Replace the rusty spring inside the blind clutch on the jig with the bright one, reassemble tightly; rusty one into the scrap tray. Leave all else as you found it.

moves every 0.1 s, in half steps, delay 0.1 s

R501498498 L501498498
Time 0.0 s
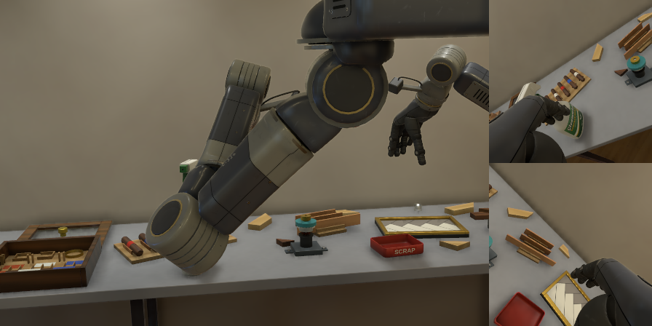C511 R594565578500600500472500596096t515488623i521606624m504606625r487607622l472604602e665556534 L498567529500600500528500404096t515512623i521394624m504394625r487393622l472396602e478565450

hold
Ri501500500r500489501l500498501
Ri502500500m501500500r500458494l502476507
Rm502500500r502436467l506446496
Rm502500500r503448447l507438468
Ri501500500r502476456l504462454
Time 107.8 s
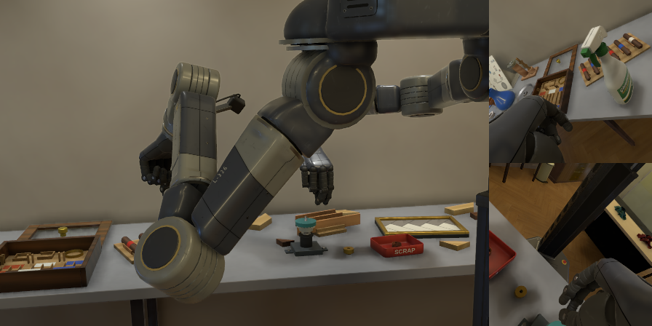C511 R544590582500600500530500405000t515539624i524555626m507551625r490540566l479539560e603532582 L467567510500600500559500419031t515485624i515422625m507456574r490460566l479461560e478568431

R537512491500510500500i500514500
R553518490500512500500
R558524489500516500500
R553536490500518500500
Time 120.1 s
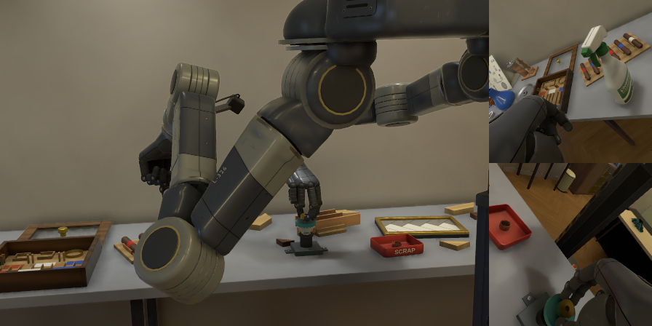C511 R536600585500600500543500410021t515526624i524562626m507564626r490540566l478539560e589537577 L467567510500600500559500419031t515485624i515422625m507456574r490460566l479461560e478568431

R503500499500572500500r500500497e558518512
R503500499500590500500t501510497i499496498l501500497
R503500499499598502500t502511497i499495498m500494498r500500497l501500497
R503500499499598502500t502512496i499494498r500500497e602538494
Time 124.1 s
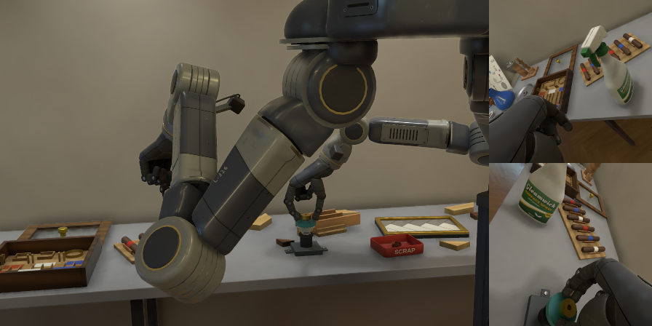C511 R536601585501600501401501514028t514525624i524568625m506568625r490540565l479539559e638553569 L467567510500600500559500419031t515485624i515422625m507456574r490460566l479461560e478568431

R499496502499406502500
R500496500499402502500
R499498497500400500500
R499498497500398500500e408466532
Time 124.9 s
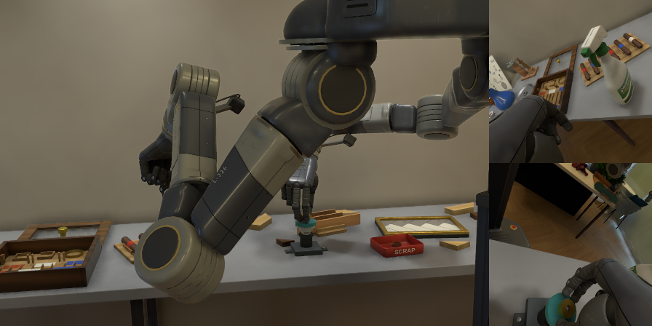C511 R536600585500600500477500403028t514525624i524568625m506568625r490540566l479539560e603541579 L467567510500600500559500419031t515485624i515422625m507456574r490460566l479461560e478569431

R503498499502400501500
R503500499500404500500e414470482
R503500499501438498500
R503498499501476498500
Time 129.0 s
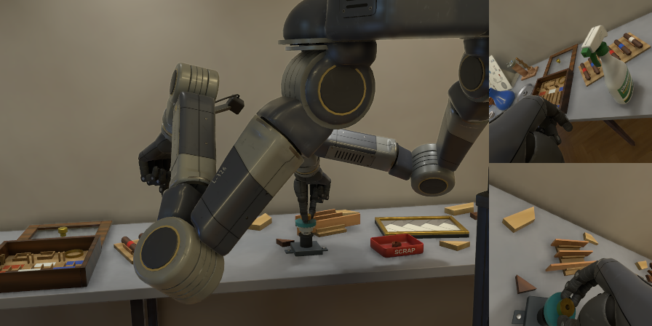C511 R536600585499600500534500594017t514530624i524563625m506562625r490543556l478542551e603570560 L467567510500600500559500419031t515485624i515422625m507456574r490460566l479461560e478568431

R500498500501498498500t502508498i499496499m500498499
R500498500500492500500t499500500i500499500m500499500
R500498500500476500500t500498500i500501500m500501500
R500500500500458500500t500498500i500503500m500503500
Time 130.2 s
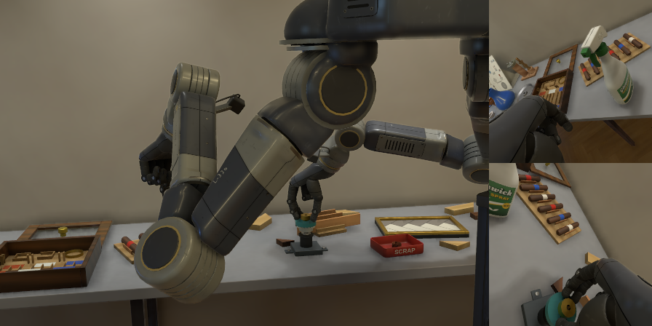C511 R536601585501600500415501553026t515526624i524568626m506567625r490540562l478540556e636561564 L467567510500600500559500419031t515485624i515422625m507456574r490460566l479461560e478568431

R502498501499410502500r500500502
R501498503500412500500r500500502
R499498502500410500500r500500502l500500501
R498498499499404502500
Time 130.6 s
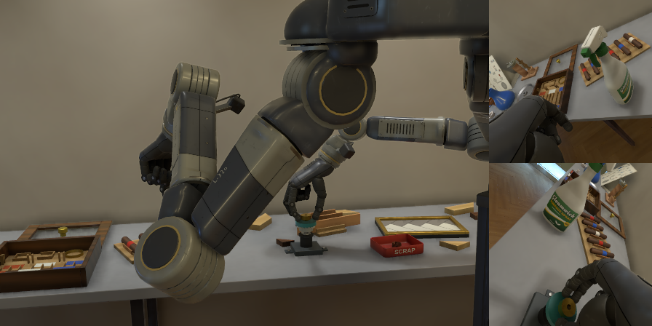C511 R536601585501600501400501496027t515526624i524568626m506568625r490540564l478540558e637554570 L467567510500600500559500419031t515485624i515422625m507456574r490460566l479461560e478568431

R501498498499400502500l501500501
R502498496500398500500e413466535
R500498496500398500500
R499498497500398500500l500499501
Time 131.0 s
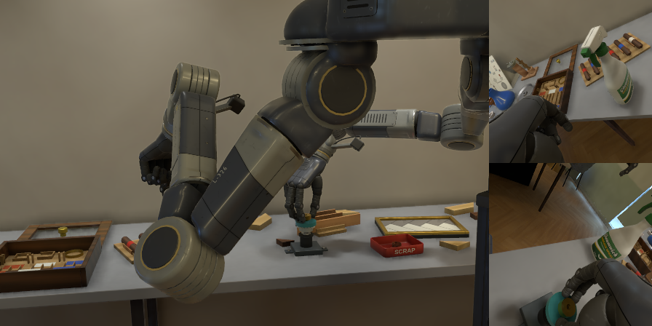C511 R536601585500600500436500423027t515526624i524568626m506568625r490541566l479540559e617546578 L467567510500600500559500419031t515485624i515422625m507456574r490460566l479461560e478568431

R501498498500400500500e393458512
R503498499500400500500
R503498499502398501500
R503500499502398501500
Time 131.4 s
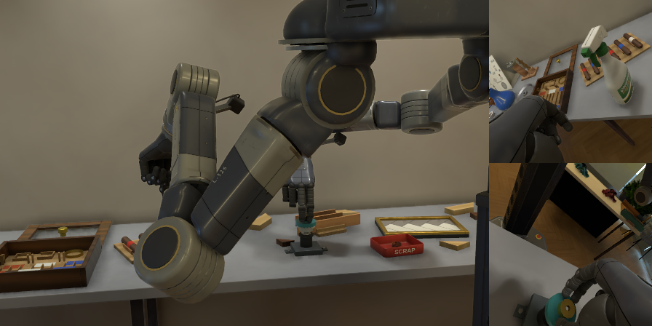C511 R536600585500600500498500400027t515526624i524568626m506568625r490541566l478539559e600540579 L467567510500600500559500419031t515485624i515422625m507456574r490460566l479461560e478568431

R503500499501422498500e432476484
R503498499501464498500
hold
hold
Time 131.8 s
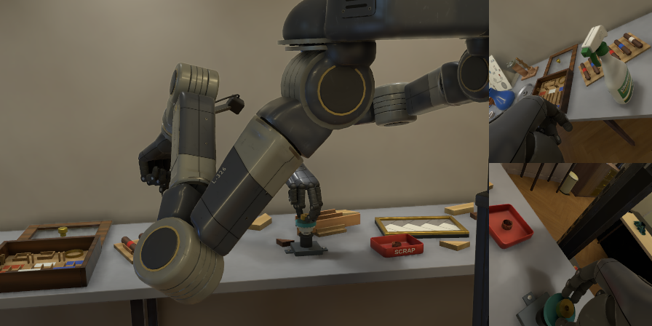C511 R536600585500600500550500414027t515526624i524568626m506568625r490541566l478539560e586535577 L467568510500600500559500419031t515485624i515422625m507456574r490460566l479461560e478568431

hold
hold
Rt500504500i500495499m500497500
Rt500505500i500494499m500496500
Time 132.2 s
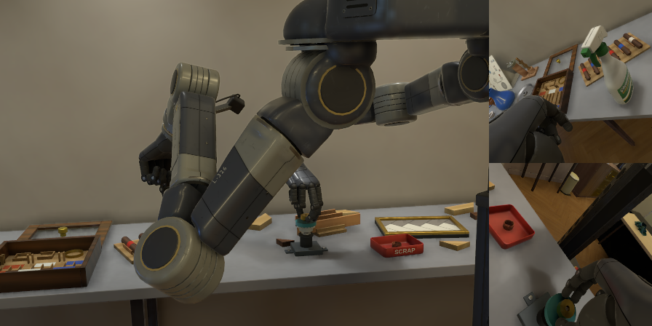C511 R536600585500600500550500414026t515526624i524568626m506568625r490541566l478539560e586535577 L467567510500600500559500419031t515485624i515422625m507456574r490460566l479461560e478568431

Ri500494500m500496500
R503500499500502500500t500499500i500496500m500496500
R503500499500506500500i500501500m500496500
R501500498500512500500m500496501
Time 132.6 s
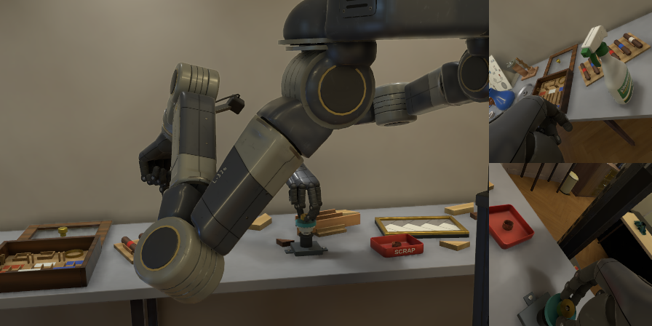C511 R536600585500600500548500412020t515527625i524562625m506562625r490541566l478539560e587536577 L467567510500600500559500419031t515485624i515422625m507456574r490460566l479461560e478568431

R500500500500528500500t500504499i499498499m500500499
R502500501502548501500t501509498i499494499m500498498r500500498l501500499
R503500499501572503500r500500497l501500497e564518514
R503498499499590502500t501508498m500496498
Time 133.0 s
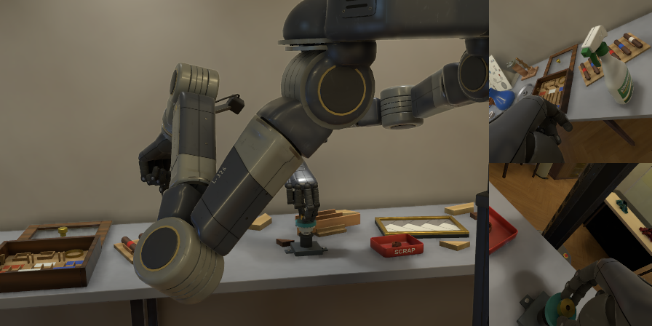C511 R536601585500600501515501401018t515529624i524562625m506563625r490541564l479539558e595538579 L467568510500600500559500419031t515485624i515422625m507456574r490460566l479461560e478568431

R503498499499598502500t501510498i499494499m500496499r500500497l501500497
R503500499499598502500t502511497i499493498m500495498r500500497l501500497e601536496
R503498499500598500500t503513497i499492498m500494498
R501500498500600500500t503514496i498491497r500500497l500500498
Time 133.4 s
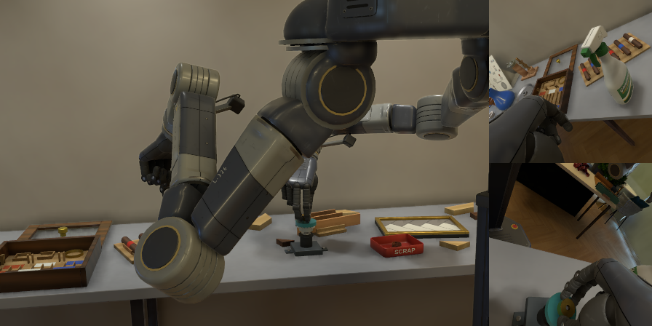C511 R536601585500600501452500412017t514530624i524562626m506563625r490540561l480539555e611544579 L467567510500600500559500419031t515485624i515422625m507456574r490460566l479461560e478569431

R501500498500600500500t503515496m500493497l500500498e590530472
R503500499499598502500r500501497
R503500499499594502500m500494498l500501498
R501500498500592500500e544538463
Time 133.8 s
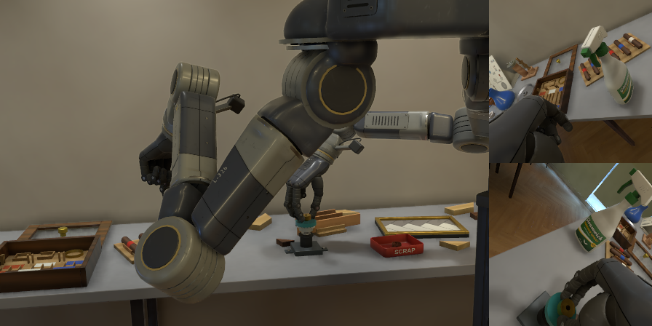C511 R536601586500600500405500468017t515530624i524562626m506562625r491541558l479539553e631551573 L467567510500600500559500419031t515485624i515422625m507456574r490460566l479461560e478568431

R501500498500590500500r499501498
R501500498500590500500
R501500498500594500500r499501499l500501499
R501500498500598500500
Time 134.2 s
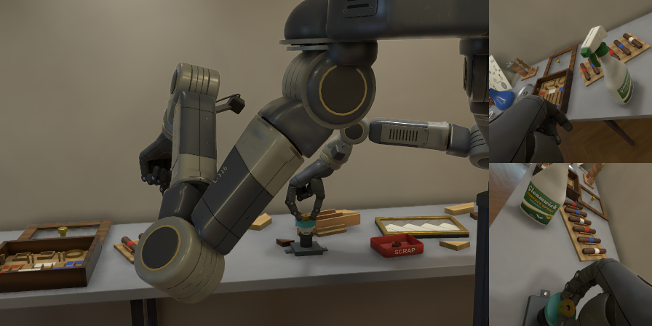C511 R536601585500600500410500544017t514530624i524562626m506562625r490542556l479540551e637561564 L467567510500600500559500419031t515485624i515422625m507456574r490460566l479461560e478568431

R501500498500598500500
R501500498500600500500
R501500498499600497500e410528494
R500500500499600497500
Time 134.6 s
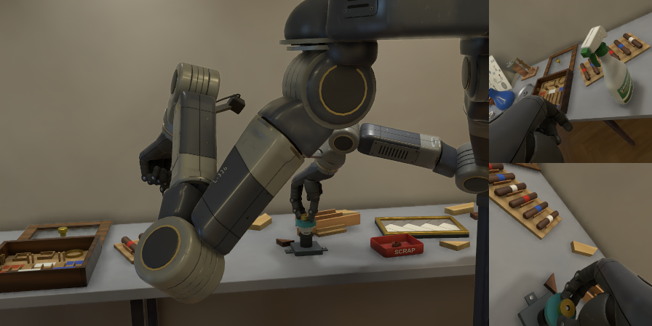C511 R536600585499600500464500593017t514530624i524562626m506562625r490542556l478541551e622571559 L467567510500600500559500419031t515485624i515422625m507456574r490460566l479461560e478568431

R500500500501600498500e399502504
R501500498501600498500
R501500498499574497500
R501500498499534497500t505516495r500501499l500501500
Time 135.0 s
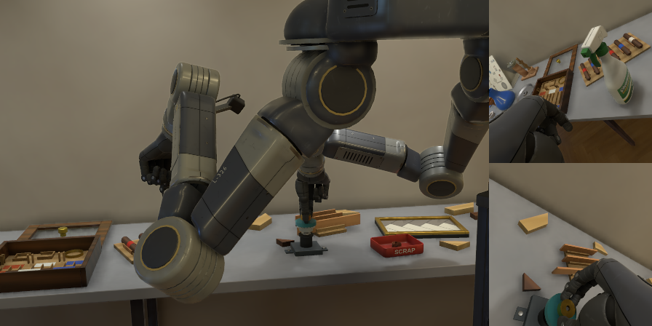C511 R536601586499600500530500595017t514529624i524561625m506562625r490542556l478541551e604571559 L467567510500600500559500419031t515485624i515422625m507456574r490460566l479461560e478568431

hold
hold
Rt504515496
Rt501507498i499496499m500497499
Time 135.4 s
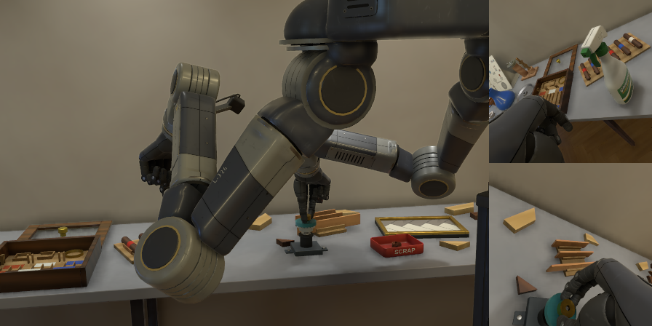C511 R536601585499600501533500594017t515529624i524561625m506562625r490543556l478542551e602571558 L467567510500600500559500419031t515485624i515422625m507456574r490460566l479461560e478568431

R501500498499494497500t499500500i500501500m500501500
R501500498499476497500t500498500i500502500m500502500
R501500498498458499500t500497500i500503500m500503500e539500507
R503500499500432500500t500497500i500504500m500504500
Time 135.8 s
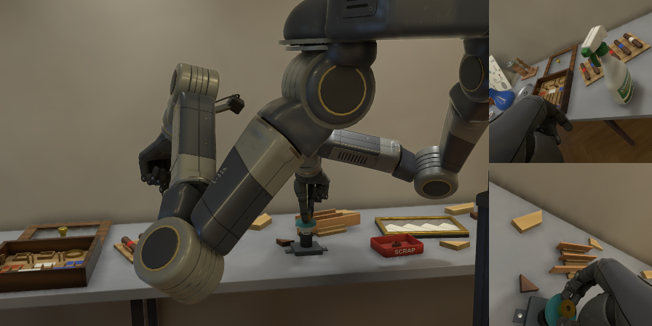C511 R536601586500600500522500598021t514527624i524563626m506564625r490543556l478542551e604571559 L467568510500600500559500419031t515485624i515422625m507456574r490460566l479461560e478568431

R503500499500410500500t500497500e587498503
R504500497500402500500
R503498499500400500500t501500500i500502500m500501500r500498502l500499501e589482504
R501500498500398500500m500501500r500499504l501497503
